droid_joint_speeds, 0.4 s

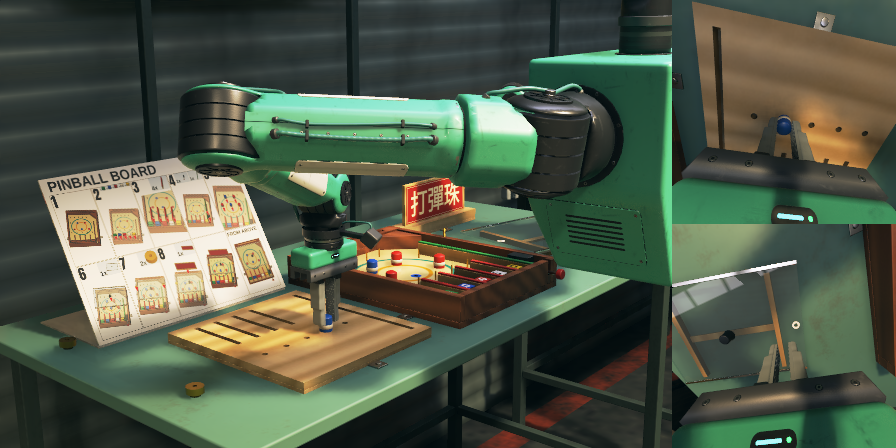R joints 84 72 -87 99 -92 88 -140, 556 -472 99, 0 0 -100, 22 98 0, 14. L joints 99 49 -120 121 83 -68 70, 475 227 20, 0 0 -100, 2 100 0, 20. Torso joints 605. Base. Camera -506 1270 519, 66 -72 -23, -74 -67 -2

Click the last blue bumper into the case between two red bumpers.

[0.00, 0.00, 0.00, 0.00, 0.00, 0.00, 0.00, 0.87, 0.06, 0.02, 0.05, 0.03, 0.08, -0.07, -0.01, 1.00, 0.000, 0.000, 0.000, 0.000]
